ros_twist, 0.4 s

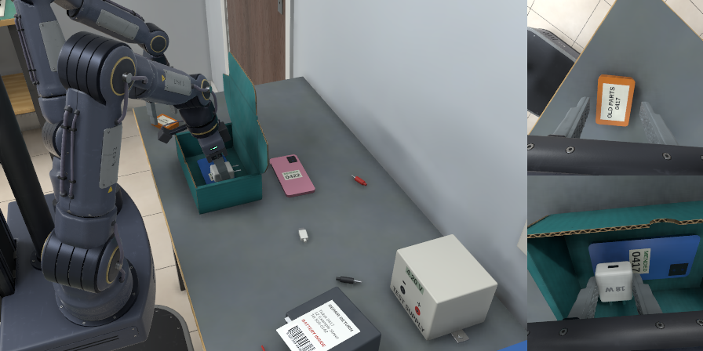R 377 54 57, 24 0 -97, -1 100 0, 41. L 297 384 34, 0 0 -100, 84 54 0, 64. Base. Camera 167 -925 810, 24 75 -61, 95 -32 -2

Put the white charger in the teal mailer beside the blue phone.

right_twist: {linear: {x: 0.001, y: -0.001, z: -0.054}, angular: {x: 0.00, y: 0.00, z: 0.00}}
right_gripper: {position: 0.029}
left_twist: {linear: {x: -0.002, y: -0.001, z: -0.042}, angular: {x: 0.00, y: 0.00, z: 0.00}}
left_gripper: {position: 0.064}
cmd_vel: {linear: {x: 0.000, y: 0.000}, angular: {z: 0.000}}
